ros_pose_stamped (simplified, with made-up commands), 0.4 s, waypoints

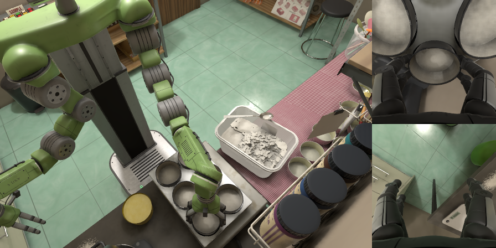R 217 -577 97, 0 0 -100, 81 59 0, 126, tips 18 -74 147, 18 74 147, -18 74 147, -18 -74 147. L 683 -18 140, 15 -16 -98, 72 70 -1, 88, tips 19 54 147, 18 -50 147, -18 -53 147, -18 56 146. Base. Camera 843 -146 1032, -49 31 -82, 63 77 -8
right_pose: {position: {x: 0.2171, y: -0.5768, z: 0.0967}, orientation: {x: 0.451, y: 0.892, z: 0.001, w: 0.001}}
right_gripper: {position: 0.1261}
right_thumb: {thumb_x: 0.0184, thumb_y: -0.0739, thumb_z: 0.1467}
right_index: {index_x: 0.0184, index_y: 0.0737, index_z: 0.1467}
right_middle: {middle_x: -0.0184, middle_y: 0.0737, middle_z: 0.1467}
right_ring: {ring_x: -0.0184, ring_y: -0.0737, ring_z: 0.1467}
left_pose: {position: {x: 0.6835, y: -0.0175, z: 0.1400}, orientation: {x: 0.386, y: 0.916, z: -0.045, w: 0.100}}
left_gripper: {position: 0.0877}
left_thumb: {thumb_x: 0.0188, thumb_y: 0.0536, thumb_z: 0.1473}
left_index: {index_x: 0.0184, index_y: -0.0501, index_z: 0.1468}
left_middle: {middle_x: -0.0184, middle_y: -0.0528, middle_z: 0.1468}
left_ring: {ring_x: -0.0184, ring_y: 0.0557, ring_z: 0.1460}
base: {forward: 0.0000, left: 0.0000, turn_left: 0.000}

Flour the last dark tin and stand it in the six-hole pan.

right_pose: {position: {x: 0.2171, y: -0.5768, z: 0.0966}, orientation: {x: 0.451, y: 0.892, z: 0.001, w: 0.001}}
right_index: {index_x: 0.0184, index_y: 0.0736, index_z: 0.1467}
right_middle: {middle_x: -0.0184, middle_y: 0.0736, middle_z: 0.1467}
right_ring: {ring_x: -0.0184, ring_y: -0.0736, ring_z: 0.1467}
left_pose: {position: {x: 0.6830, y: -0.0170, z: 0.1378}, orientation: {x: 0.386, y: 0.916, z: -0.045, w: 0.100}}
left_gripper: {position: 0.0735}
left_thumb: {thumb_x: 0.0188, thumb_y: 0.0496, thumb_z: 0.1473}
left_index: {index_x: 0.0184, index_y: -0.0421, index_z: 0.1468}
left_middle: {middle_x: -0.0184, middle_y: -0.0448, middle_z: 0.1468}
left_ring: {ring_x: -0.0184, ring_y: 0.0467, ring_z: 0.1470}
